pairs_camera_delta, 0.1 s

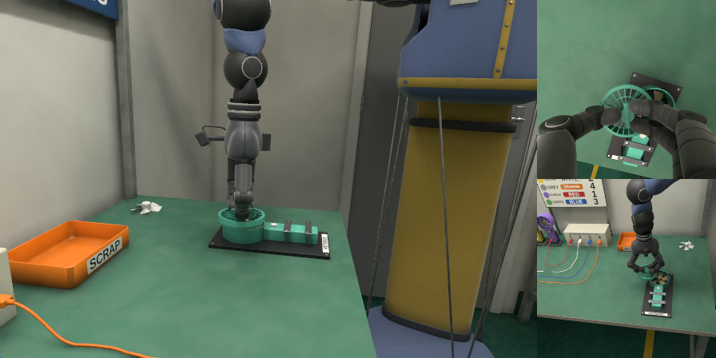R -53 63 651, -5 97 25, -11 -25 96, 11, tips 0 -19 159, 15 13 161, -15 17 162. Base. Camera 304, 5 -97 -25

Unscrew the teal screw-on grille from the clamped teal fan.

position x=-2 y=+21 z=-41 rotation rx=-0.1 ry=+0.0 rz=+0.1 grip=-11 thumb thumb_x=+0 thumb_y=+15 thumb_z=-8 index index_x=+0 index_y=-13 index_z=-8 middle middle_x=+0 middle_y=-17 middle_z=-10 | base forward=+0 left=+0 turn_left=+0.0
